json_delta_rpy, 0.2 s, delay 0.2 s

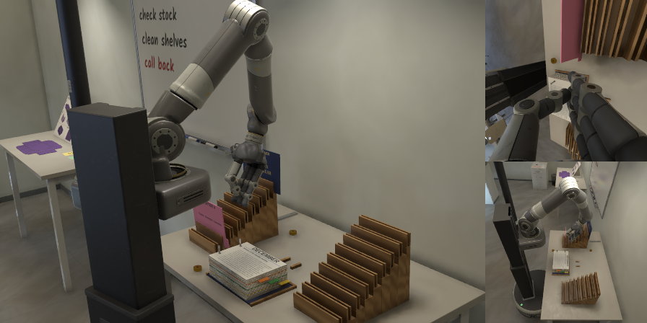R 408 52 226, -42 7 -91, 87 -24 -42, 0, tips 0 -3 170, 30 11 189, 0 13 190, -30 13 190. Base. Camera -889 -1152 861, 71 64 -28, 66 -75 -6

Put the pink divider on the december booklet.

{"arm": {"position": {"x": 3.0, "y": 34.9, "z": 2.9}, "rotation": {"roll": -1.8, "pitch": -6.9, "yaw": 0.1}}}
